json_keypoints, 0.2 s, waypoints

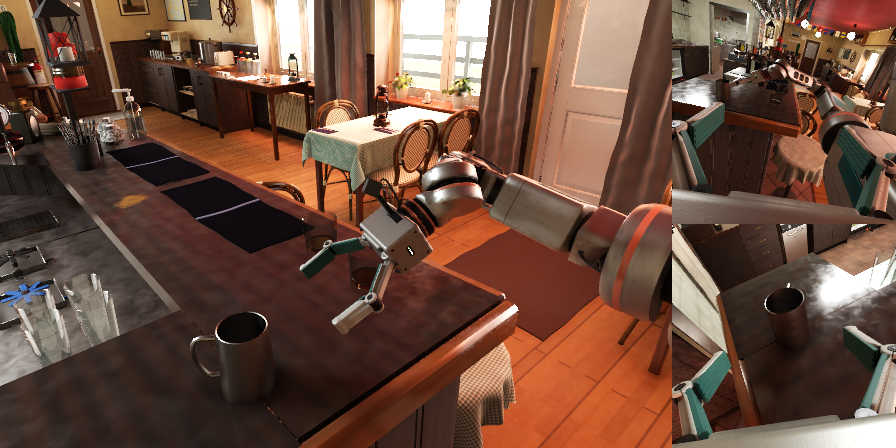R 587 -538 133, 81 -27 -52, -32 -95 -2, 144. L 335 76 298, 3 -100 -7, -100 -4 1, 144. Camera 925 -64 539, -56 -70 -44, -77 64 -4
{"right": {"points": [489.9, -505.2, 194.6, 614.1, -460.1, 134.2, 560.8, -615.1, 131.2]}, "left": {"points": [330.4, 195.1, 307.0, 252.6, 72.6, 298.8, 416.5, 78.4, 297.6]}}

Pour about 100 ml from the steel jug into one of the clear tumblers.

{"right": {"points": [513.8, -508.8, 176.8, 638.8, -470.0, 113.6, 579.0, -622.7, 114.4]}, "left": {"points": [330.3, 195.0, 307.2, 252.4, 72.6, 298.9, 416.3, 78.2, 297.8]}}
